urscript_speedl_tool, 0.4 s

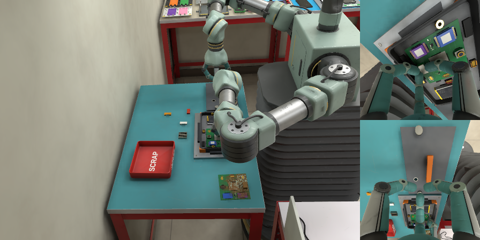R 90 730 1174, 0 100 0, 84 0 -55, 17, tips 0 -16 133, 14 9 133, -14 9 132. L 115 805 900, 5 100 0, -100 5 7, 9, tips 0 19 131, 5 -6 131, -7 -6 132. Base. Camera 825, -5 62 78, 100 9 0

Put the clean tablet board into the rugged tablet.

speedl(in_tool([0.000, 0.000, 0.000, 0.00, 0.00, 0.00]), a=5) # right
rq_move(225) # right
set_thumb([0.000, 0.000, 0.000]) # right
set_index([0.000, 0.000, 0.000]) # right
set_middle([0.000, 0.000, 0.000]) # right
speedl(in_tool([0.001, 0.000, -0.010, 0.05, 0.00, 0.01]), a=5) # left
rq_move(230) # left
set_thumb([0.000, 0.036, 0.017]) # left
set_index([0.025, -0.023, 0.018]) # left
set_middle([-0.021, -0.031, 0.018]) # left
set_base([0.000, 0.000, 0.000])
